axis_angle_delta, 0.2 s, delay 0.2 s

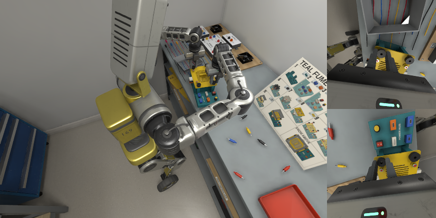R 486 18 955, 0 0 -100, -94 35 0, 24. L 468 195 955, 0 0 -100, 94 -35 0, 23. Base. Camera -21 -414 1640, 20 52 -83, 86 -49 -10

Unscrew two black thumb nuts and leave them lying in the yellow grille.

right position: 0.0 -0.1 0.0; rotation: 0.00 0.00 1.00 16.8; gripper: 3.9
left position: 0.1 0.0 0.0; rotation: 0.00 0.00 1.00 16.9; gripper: 3.8
base: 0.0 0.0 0.0
